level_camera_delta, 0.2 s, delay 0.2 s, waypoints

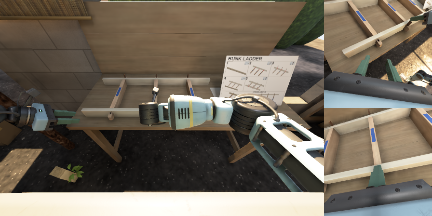R -45 438 392, 0 69 73, 100 0 0, 0. L -394 388 292, 51 71 49, 70 -1 -71, 46. Base. Head 0 48. Camera 530, 0 74 67, 100 0 0

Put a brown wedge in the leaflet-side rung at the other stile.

R572474498499499499528 L499498500501499500500 B500500500 E500500
